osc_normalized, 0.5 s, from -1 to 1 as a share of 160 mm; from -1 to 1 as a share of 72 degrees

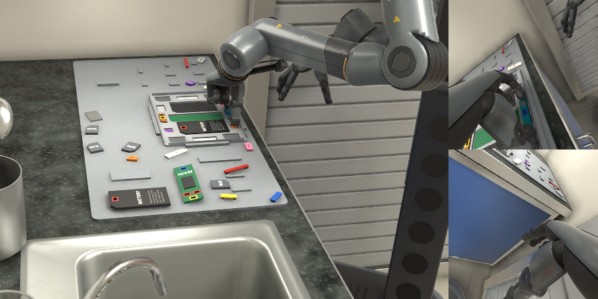R 230 -139 767, 0 0 -100, 98 17 0, 96, tips 17 -13 122, 29 106 123, 6 107 125, -18 107 121. L 339 166 830, 0 -2 -100, -63 78 -2, 29, tips 17 -16 108, 27 -76 109, 6 -45 63, -13 -42 57. Camera -101 1579 1546, 26 -84 -48, -94 -32 5

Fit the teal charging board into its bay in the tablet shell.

[0.000, 0.000, 0.000, 0.000, 0.000, 0.000, -1.00, 0.000, 0.000, 0.000, 0.000, 0.000, 0.000, 0.000, 0.000, 0.000, 0.000, 0.000, 0.000, -0.002, 0.004, 0.011, 0.000, 0.000, 0.000, 0.33, -0.005, 0.052, 0.018, 0.006, -0.048, 0.017, 0.000, 0.000, 0.000, -0.001, 0.000, -0.004]
